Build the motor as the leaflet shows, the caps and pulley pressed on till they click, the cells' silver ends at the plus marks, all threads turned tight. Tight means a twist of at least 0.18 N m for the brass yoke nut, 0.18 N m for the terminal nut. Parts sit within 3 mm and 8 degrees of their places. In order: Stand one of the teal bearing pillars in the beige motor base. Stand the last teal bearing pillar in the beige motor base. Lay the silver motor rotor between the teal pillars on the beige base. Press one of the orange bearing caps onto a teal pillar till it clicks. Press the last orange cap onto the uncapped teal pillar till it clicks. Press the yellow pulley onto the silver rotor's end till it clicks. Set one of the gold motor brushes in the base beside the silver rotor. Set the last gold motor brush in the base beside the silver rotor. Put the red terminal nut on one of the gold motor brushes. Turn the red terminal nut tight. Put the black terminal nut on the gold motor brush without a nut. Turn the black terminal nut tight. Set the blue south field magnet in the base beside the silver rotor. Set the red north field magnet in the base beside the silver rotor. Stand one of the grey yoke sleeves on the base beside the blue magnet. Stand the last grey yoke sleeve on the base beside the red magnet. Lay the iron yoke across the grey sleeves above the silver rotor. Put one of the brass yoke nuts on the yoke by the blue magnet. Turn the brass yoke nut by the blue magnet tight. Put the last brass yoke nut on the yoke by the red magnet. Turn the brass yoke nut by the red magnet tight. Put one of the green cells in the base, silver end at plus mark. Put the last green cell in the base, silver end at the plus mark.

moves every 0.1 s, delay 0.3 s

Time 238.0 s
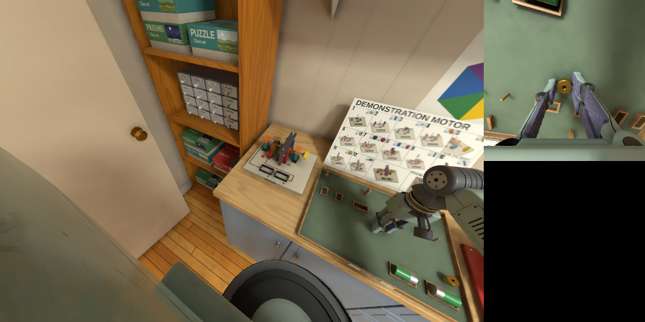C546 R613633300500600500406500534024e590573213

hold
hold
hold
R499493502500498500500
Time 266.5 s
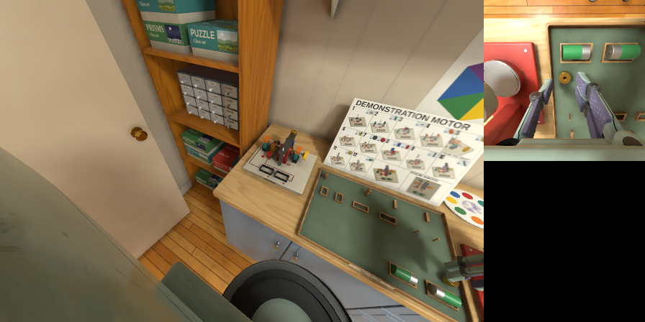C546 R640625264500600500416500555041e582575195

hold
R500502500
R499505500
R499510500
R499513499499500500500
R499513499
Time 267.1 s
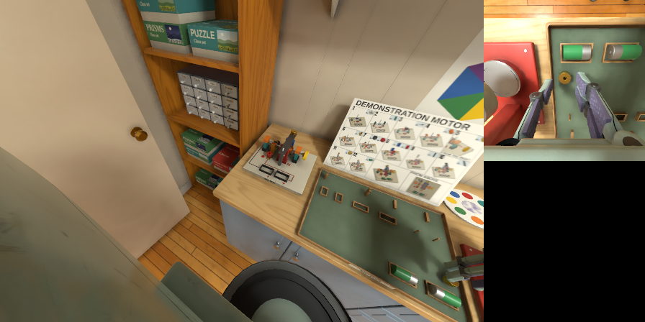C546 R639626264500600500416500555041e581576195

R500510500
hold
hold
R500500500500500500472
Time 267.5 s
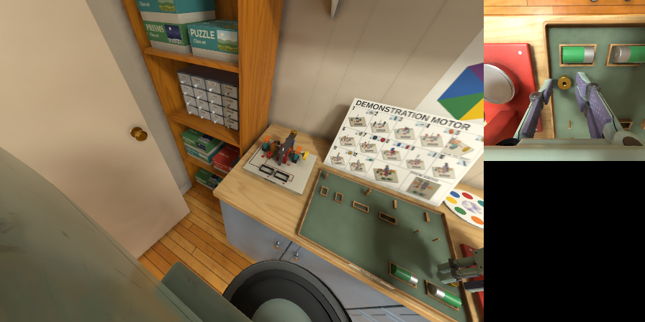C546 R639632264500600499416500555041e581578195

hold
hold
hold
hold
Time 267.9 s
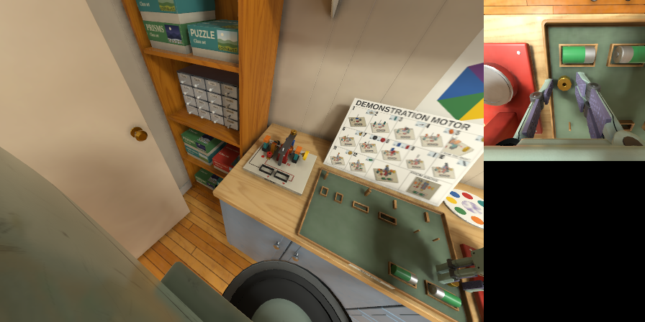C546 R639632264500600499416500555035e581579195

hold
hold
hold
hold
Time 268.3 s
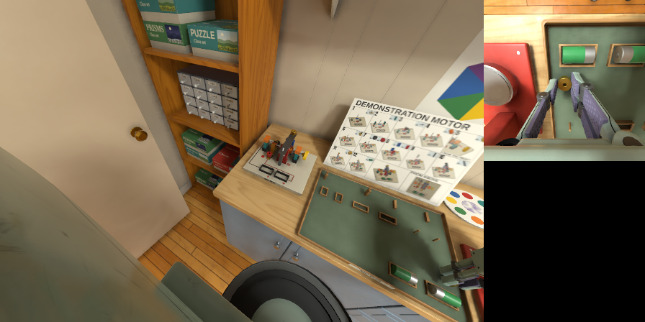C546 R639632264500600499416500555023e581579195

hold
R498492502500498500500
R494483506500494500500e501488502
R484469518500483500500e503482506
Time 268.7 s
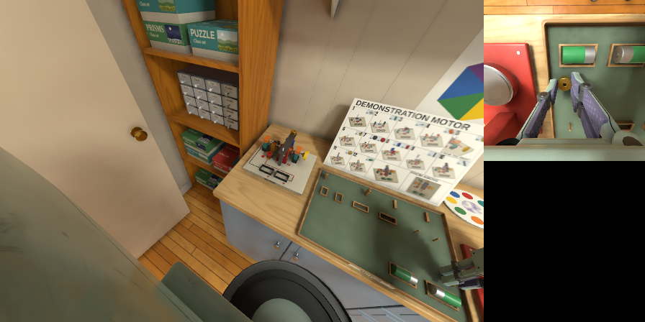C546 R639632264500600499416500555023e581579195

R473458530500472500500e505478511
R464454539500462501500e507473517
R458454544500456501500e507465522
R456456548500453501500e506463525
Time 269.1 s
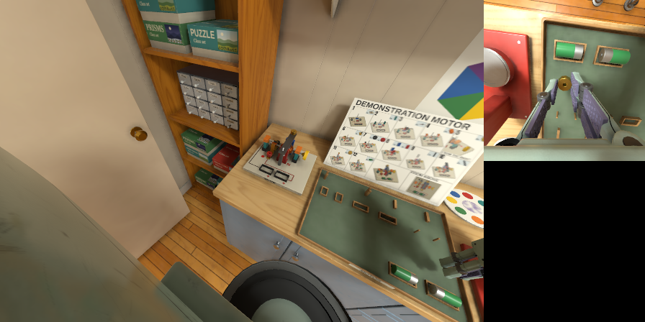C546 R631616273501600500403501526023e583571197

R455462549500453500500e505464529
R455476549500453501500e508478533
R456490548500453501500e511494535
R456498548500453501500e513503538
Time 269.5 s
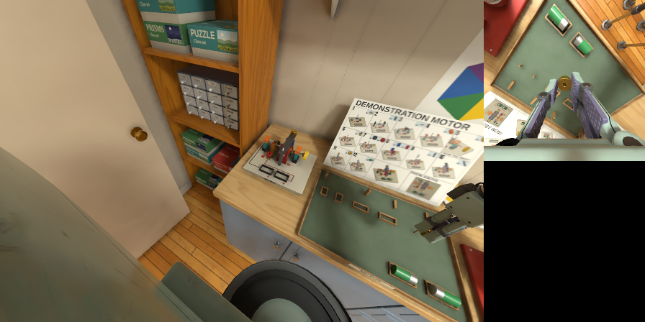C546 R614601291501600499406500466023e585556208

R455500548501453500500e512505542
R456500547501454500500e510506545
R456500547500453501500e508506549
R457500547500454501500e504501551
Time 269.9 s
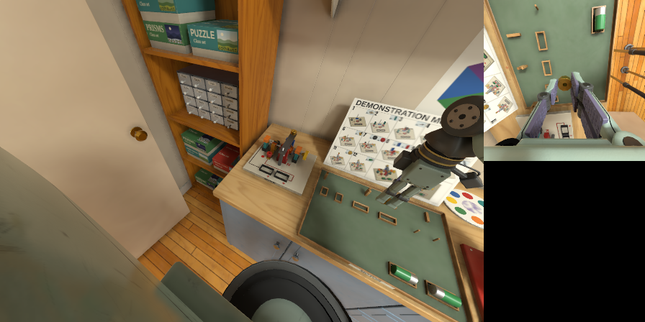C546 R595598313501600499451500413023e591555225

R457500547501454500500e497489550
R456500547501454500500e494491551
R456499547501453500500e492499555
R456500548501453501500e490506556
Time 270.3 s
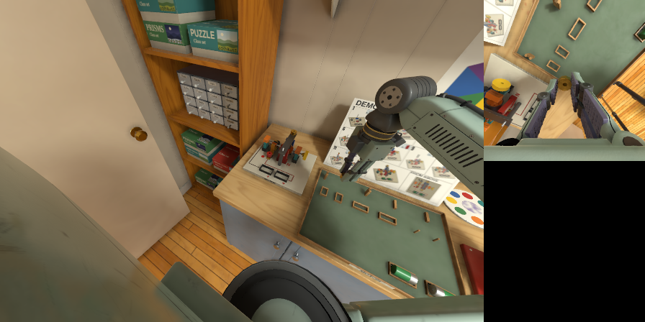C546 R576598334500600499520499402023e592554247

R457500547501454500500e485507558
R457500546501455500500e481506555
R458500545501456500500e477505553
R466502538501463500500e479505542
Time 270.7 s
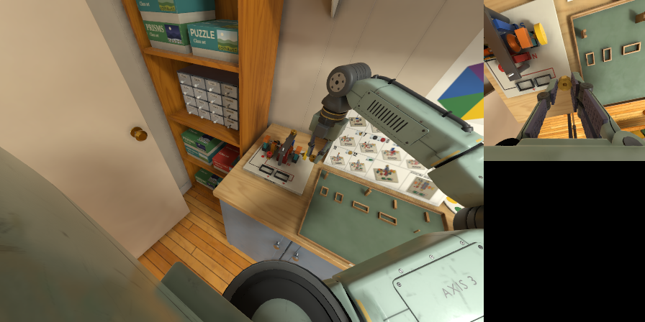C546 R557598355500600500579500439023e588555272

R476505526501474500500e484505529
R488506514501485500500
R496505506
R500503501
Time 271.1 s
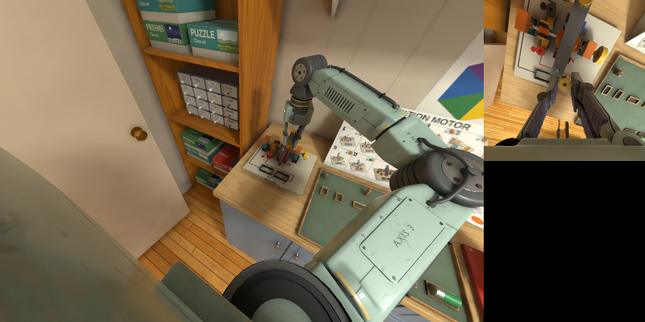C546 R542599371500600500599500489023e579557291

R501501500500500500500
hold
hold
hold
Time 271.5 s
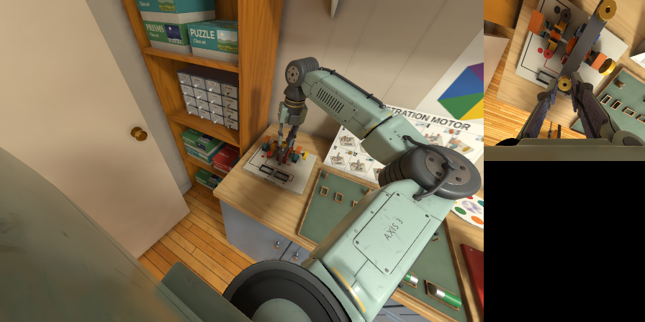C546 R541601373500600500600500495023e579559293

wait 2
R500500500
R499501500
R499503500
R500504500
R501504500
R500504500
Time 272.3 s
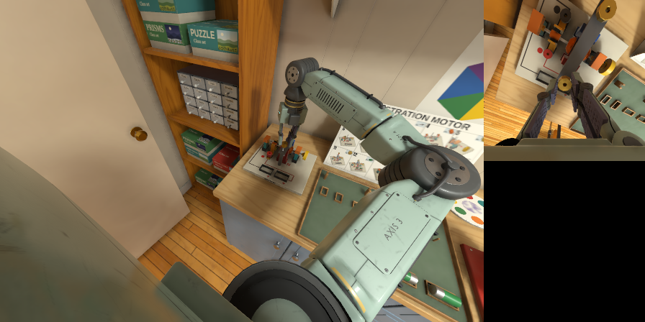C546 R541601373500600500600500495023e579559293

R500505500
R500505500
R500505500
R500505500
